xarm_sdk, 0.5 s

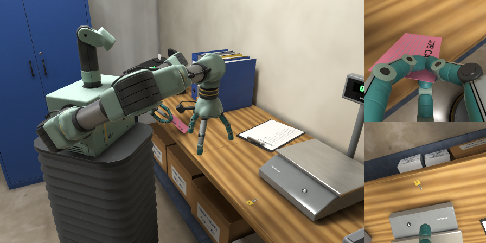R 452 1 273, 0 0 -100, 0 100 0, 142, tips 0 -82 147, 71 41 147, -71 41 147. L 113 490 76, 80 12 -58, 42 -81 41, 0, tips 0 7 146, 6 -2 146, -9 -5 145. Camera 667 -812 737, -31 85 -43, 94 34 -1
right.set_servo_cartesian([452.3, 1.4, 272.9, -179.9, -0.2, 180.0])
right.set_gripper_position(850)
right.move_thumb(0.0, -81.8, 146.7)
right.move_index(70.7, 40.8, 146.7)
right.move_middle(-70.7, 40.8, 146.7)
left.set_servo_cartesian([112.6, 490.0, 76.5, 145.0, -44.8, 53.4])
left.set_gripper_position(0)
left.move_thumb(0.0, 7.1, 145.7)
left.move_index(6.5, -2.4, 146.3)
left.move_middle(-8.9, -4.9, 145.3)

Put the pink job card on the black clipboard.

right.set_servo_cartesian([453.2, 1.5, 272.6, -180.0, -0.1, 179.9])
left.set_servo_cartesian([240.2, 518.6, 104.5, 146.9, -43.5, 40.8])
left.move_thumb(0.0, 2.0, 142.8)
left.move_index(-2.5, 1.6, 141.3)
left.move_middle(-2.9, -1.9, 142.3)
